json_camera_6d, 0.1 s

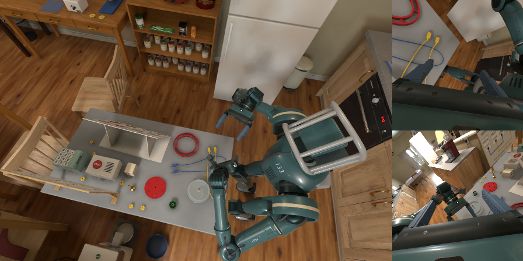R 144 4 861, -60 79 -10, -69 -45 57, 110. L 155 158 1008, 31 -26 92, 86 -34 -39, 110. Base. Camera 1151, 4 -48 -88
{"right": {"position": [0.144, 0.004, 0.861], "rotation": [-0.408, -0.411, -0.815, -0.689, -0.448, 0.570], "gripper": 0.110}, "left": {"position": [0.155, 0.158, 1.008], "rotation": [-0.416, -0.902, -0.118, 0.856, -0.344, -0.386], "gripper": 0.110}, "base": [0.000, 0.000, 0.000]}

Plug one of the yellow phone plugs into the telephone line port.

{"right": {"position": [0.144, 0.004, 0.861], "rotation": [-0.408, -0.411, -0.815, -0.689, -0.448, 0.570], "gripper": 0.110}, "left": {"position": [0.134, 0.173, 1.018], "rotation": [-0.289, -0.956, -0.058, 0.942, -0.273, -0.195], "gripper": 0.110}, "base": [0.000, 0.000, 0.000]}
